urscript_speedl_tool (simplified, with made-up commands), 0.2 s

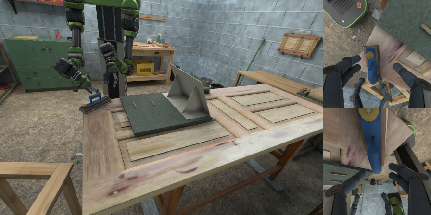R -408 465 922, 29 82 49, -85 -1 52, 51, tips 0 -35 145, 12 34 147, -12 33 146. L -324 426 999, -11 99 -13, 76 0 -65, 73, tips 0 46 146, 12 -45 146, -12 -45 147. Base. Camera 1373, 5 51 86, 100 -10 0

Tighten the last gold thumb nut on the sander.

right: speedl(in_tool([0.011, 0.002, 0.038, 0.00, 0.00, 0.00]), a=5)
right: rq_move(160)
right: set_thumb([0.000, 0.021, 0.000])
right: set_index([0.000, -0.022, 0.000])
right: set_middle([0.000, -0.021, 0.000])
left: speedl(in_tool([0.000, 0.000, 0.000, 0.00, 0.00, 0.00]), a=5)
left: rq_move(105)
left: set_thumb([0.000, 0.000, 0.000])
left: set_index([0.000, 0.000, 0.000])
left: set_middle([0.000, 0.000, 0.000])
set_base([0.000, 0.000, 0.00])
